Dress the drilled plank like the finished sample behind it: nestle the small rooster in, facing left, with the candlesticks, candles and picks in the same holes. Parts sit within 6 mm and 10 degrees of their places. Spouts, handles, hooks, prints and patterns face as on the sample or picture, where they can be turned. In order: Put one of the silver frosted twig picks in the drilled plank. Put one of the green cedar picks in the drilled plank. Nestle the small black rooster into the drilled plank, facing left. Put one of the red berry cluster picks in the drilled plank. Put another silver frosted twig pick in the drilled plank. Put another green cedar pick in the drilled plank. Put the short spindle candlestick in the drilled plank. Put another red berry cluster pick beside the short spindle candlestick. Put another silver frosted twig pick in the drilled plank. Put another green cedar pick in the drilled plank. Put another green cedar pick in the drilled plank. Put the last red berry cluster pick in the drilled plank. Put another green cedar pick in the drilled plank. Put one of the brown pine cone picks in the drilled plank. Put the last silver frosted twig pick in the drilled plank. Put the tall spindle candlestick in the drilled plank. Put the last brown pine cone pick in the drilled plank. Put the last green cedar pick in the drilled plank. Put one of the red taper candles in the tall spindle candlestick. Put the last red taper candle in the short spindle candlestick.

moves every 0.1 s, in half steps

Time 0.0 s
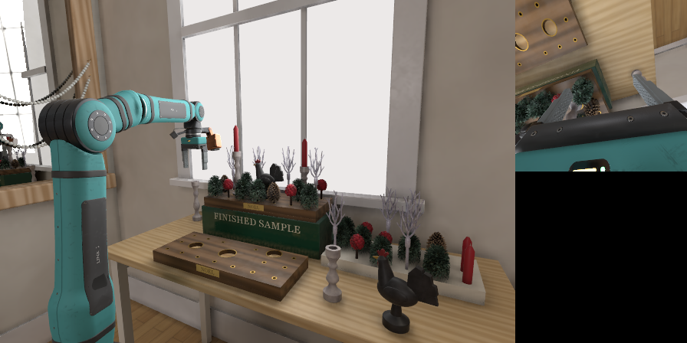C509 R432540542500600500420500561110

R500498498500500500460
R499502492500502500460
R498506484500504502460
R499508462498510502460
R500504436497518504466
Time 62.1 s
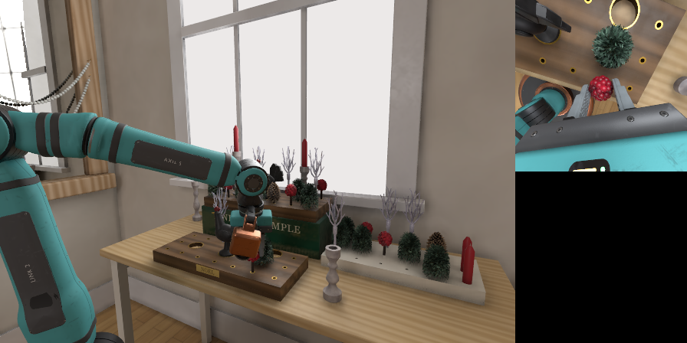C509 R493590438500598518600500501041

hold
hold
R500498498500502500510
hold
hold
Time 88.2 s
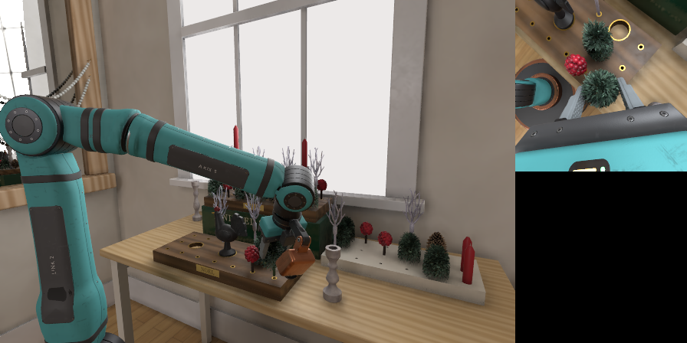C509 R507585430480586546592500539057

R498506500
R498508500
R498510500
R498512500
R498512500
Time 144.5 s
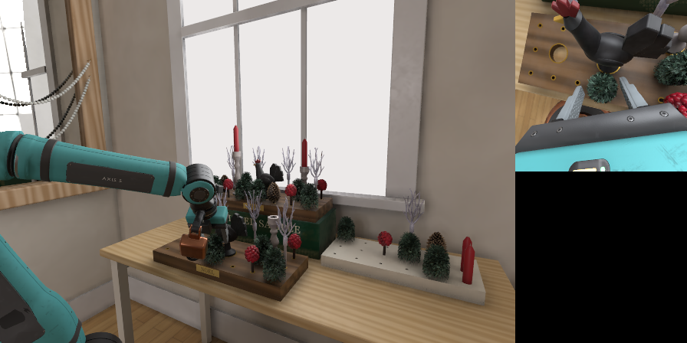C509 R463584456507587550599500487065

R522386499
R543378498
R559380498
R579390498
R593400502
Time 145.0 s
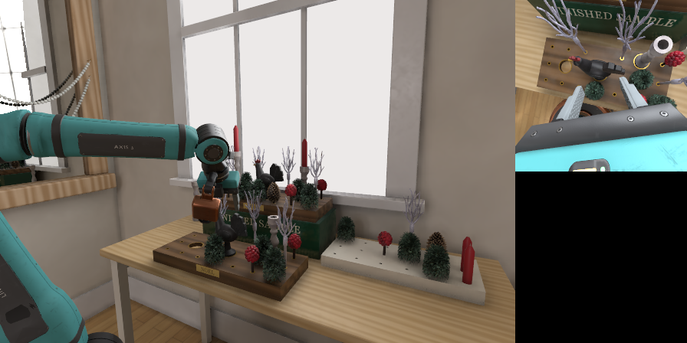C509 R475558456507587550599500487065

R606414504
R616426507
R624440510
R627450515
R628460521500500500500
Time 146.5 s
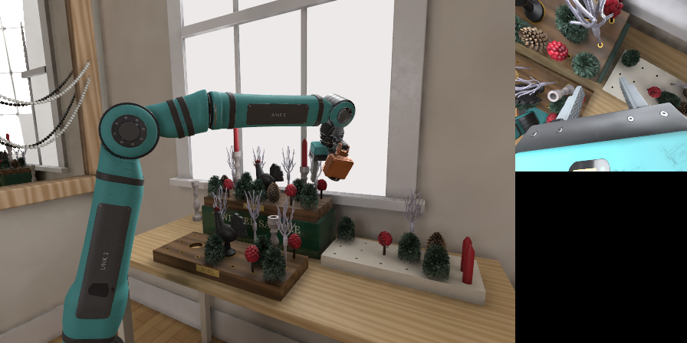C509 R555545479494594534598500518065

R597548563482464496500
R588558564483464494500
R583570561483464492500
R569584555485468492500
R557596546487472492500
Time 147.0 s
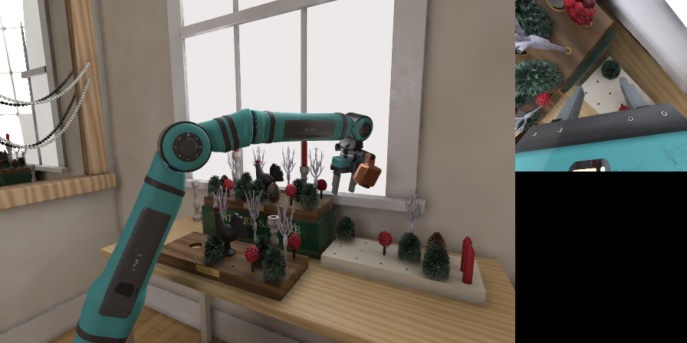C509 R574560492491598519590500544065

R538598533491482495500
R522590519494488497500
R507568507498496498500
R500546502
R496522499
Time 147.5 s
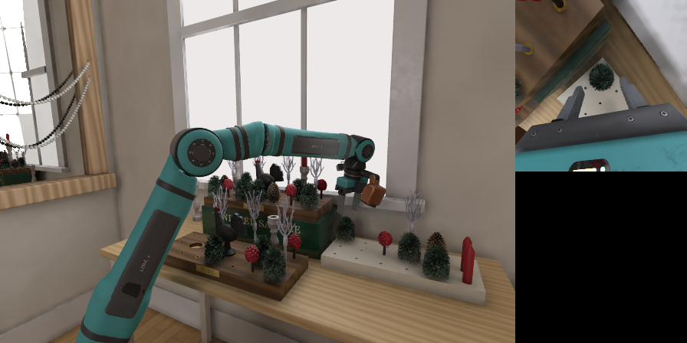C509 R578577496491598515587500550065

hold
hold
hold
R498496500
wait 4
R496496499
hold
hold
R496506501
R496518501
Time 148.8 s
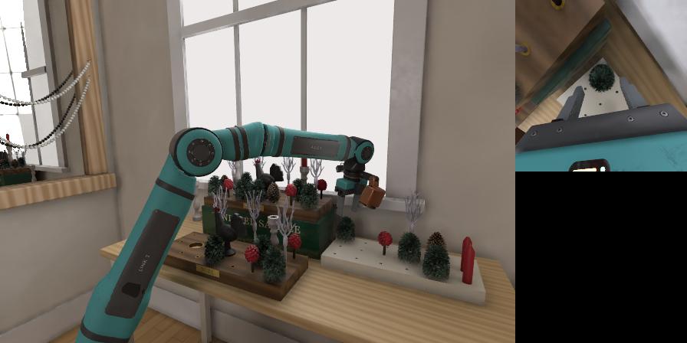C509 R578579496492598515587500550065

R496540501
R496556499
R496562499
R498556500
R498544500
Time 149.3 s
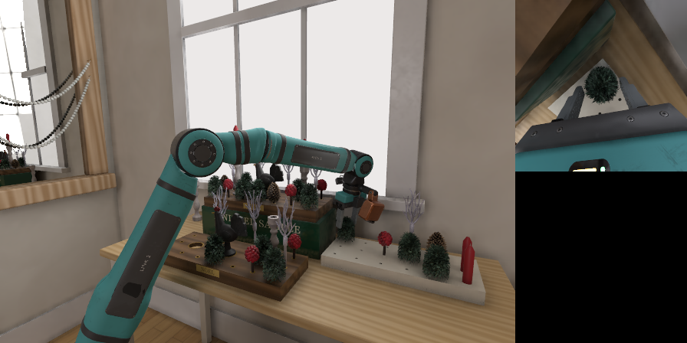C509 R578591496491598515587500550065

R498532500
R498518500
hold
hold
hold
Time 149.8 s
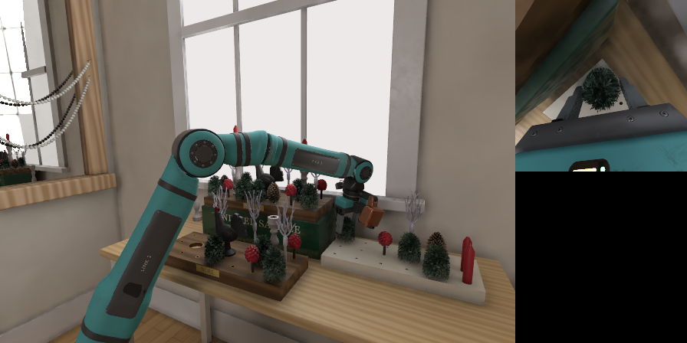C509 R578595496492598515587500550065

R496496499500500500488
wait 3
R498496500500500500494
hold
hold
R498486500
R498474500
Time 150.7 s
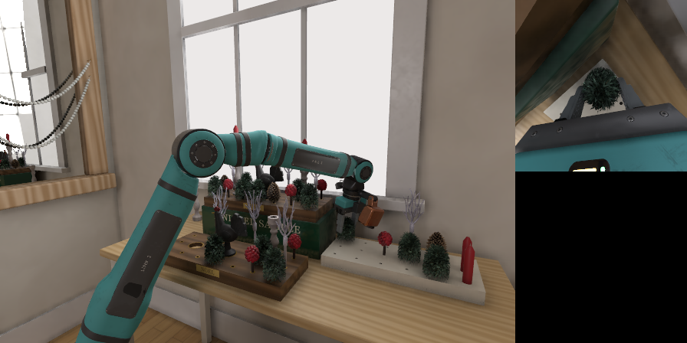C509 R578594496491598515587500550058

R498460500
R498452500
R498440500
R496426499
R496404497
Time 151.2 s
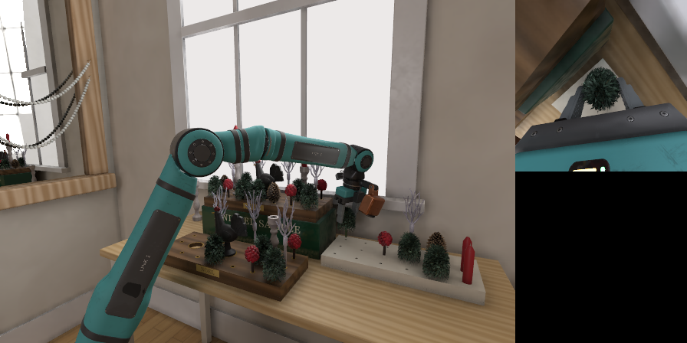C509 R578584496491598515587500550058

R493384495
R485372490
R474368482
R459372472
R447380461
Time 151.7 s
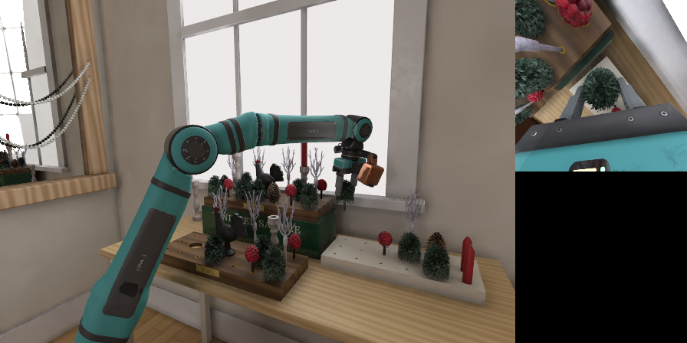C509 R574557493492599515587500550058

R432392453
R420406445
R407420441
R399432438
R389446437
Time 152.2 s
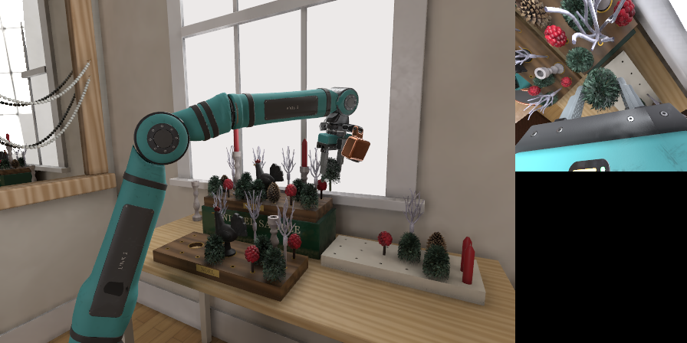C509 R557537482492598515587500550058

R385458439
R379468442
R376478447
R373486453
R370494459
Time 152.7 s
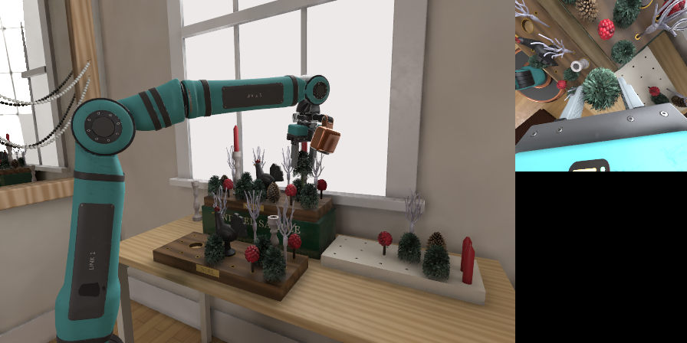C509 R531531469492598515587500550058

R368502463
R367508468
R366514476
R365518482
R366524489
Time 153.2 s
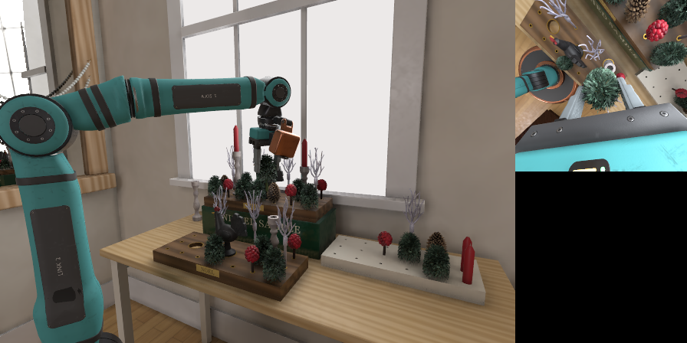C509 R502533462492598515587500550058

R368528495
R369532501
R370536507
R371540513
R374542520
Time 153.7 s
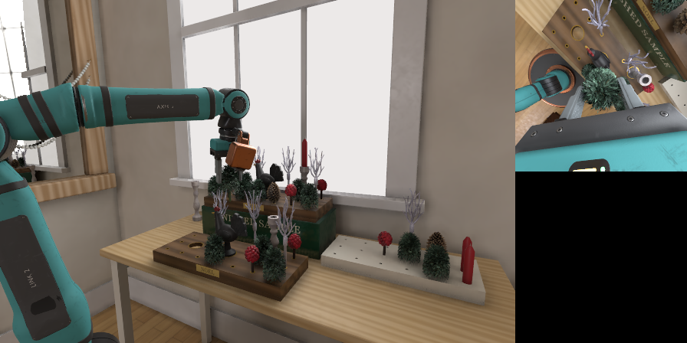C509 R473541463492599515587500550058

R376546524
R377550528
R381554533
R384556537
R388560540
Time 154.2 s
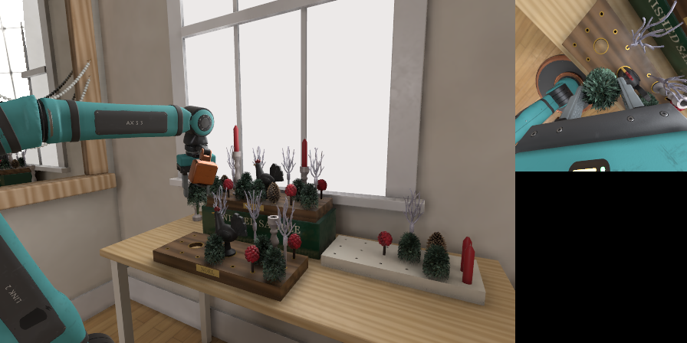C509 R446553469492599514587500550058

R392564542
R395570545
R401576546
R414582543
R428586539
